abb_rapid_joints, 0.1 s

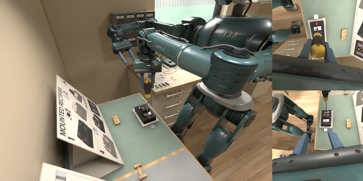R joints 112 72 -112 94 -36 85 -86, 406 -285 264, -19 70 -68, 97 26 -1, 54. L joints 93 6 -84 90 93 -96 -25, 408 -54 218, 1 0 -100, 94 -34 1, 32. Torso joints 419. Base. Camera 647 416 528, -31 -79 -54, -92 39 -5
T_ROB_R: MoveAbsJ [112.5,71.9,-112.3,93.8,-36.4,85.5,-86.5], vmax, fine, tool0;
T_ROB_R: g_MoveTo 53.5;
T_ROB_L: MoveAbsJ [93.4,5.8,-84.4,90.4,92.9,-96.1,-24.7], vmax, fine, tool0;
T_ROB_L: g_MoveTo 32.4;
Set_torso [418.8];
Set_base [0.0,0.0,0.0];

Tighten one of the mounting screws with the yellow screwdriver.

T_ROB_R: MoveAbsJ [112.7,71.8,-112.2,93.7,-36.3,85.7,-86.3], vmax, fine, tool0;
T_ROB_L: MoveAbsJ [93.9,5.7,-84.5,90.1,93.5,-96.2,2.0], vmax, fine, tool0;
T_ROB_L: g_MoveTo 0.8;
Set_torso [417.3];
Set_base [-0.1,0.1,0.0];
